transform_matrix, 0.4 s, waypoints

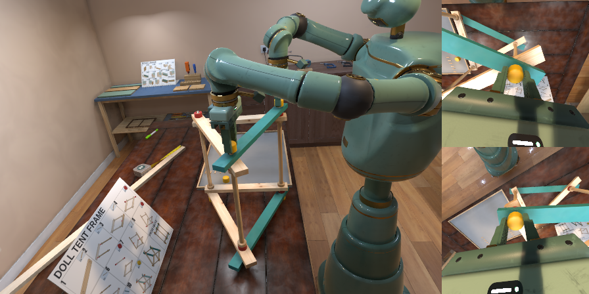R 391 39 448, 0 0 -100, 24 97 0, 31. L 535 357 451, 0 0 -100, 24 97 0, 31. Base. Camera 430 1043 825, 17 -86 -48, -99 -12 -12
right matrix: -0.970 0.244 0.000 0.391 0.244 0.970 0.003 0.039 0.001 0.003 -1.000 0.448; gripper: 0.031
left matrix: -0.971 0.238 0.000 0.535 0.238 0.971 0.001 0.357 0.000 0.001 -1.000 0.451; gripper: 0.031
base: 0.000 0.000 0.000

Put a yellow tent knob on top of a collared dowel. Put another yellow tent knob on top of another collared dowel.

right matrix: -0.970 0.245 0.000 0.391 0.245 0.970 0.001 0.039 0.000 0.001 -1.000 0.447; gripper: 0.000
left matrix: -0.971 0.238 0.000 0.534 0.238 0.971 0.001 0.357 0.000 0.001 -1.000 0.448; gripper: 0.022
